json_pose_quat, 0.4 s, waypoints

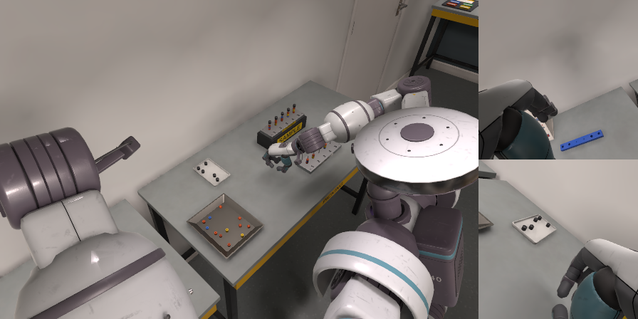R 558 -319 76, 8 -1 -100, 100 0 8, 3, tips 24 41 133, 26 76 135, 9 55 93. L 502 515 675, 0 0 -100, -100 0 0, 119, tips 21 14 152, 30 -130 154, 6 -130 154. Base. Camera 99 610 1130, 41 -59 -70, -83 -56 -2
{"right": {"position": [0.558, -0.319, 0.076], "rotation": [0.033, 0.706, 0.707, 0.027], "gripper": 0.003, "thumb": [0.024, 0.041, 0.133], "index": [0.026, 0.076, 0.135], "middle": [0.009, 0.055, 0.093]}, "left": {"position": [0.502, 0.515, 0.675], "rotation": [0.001, -0.707, 0.707, 0.000], "gripper": 0.119, "thumb": [0.021, 0.014, 0.152], "index": [0.030, -0.130, 0.154], "middle": [0.006, -0.130, 0.154]}, "base": [0.000, 0.000, 0.000]}

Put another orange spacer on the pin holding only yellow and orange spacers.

{"right": {"position": [0.589, -0.177, 0.063], "rotation": [0.033, 0.605, 0.795, 0.035], "index": [0.026, 0.075, 0.135]}, "left": {"rotation": [0.001, -0.707, 0.707, -0.001]}}
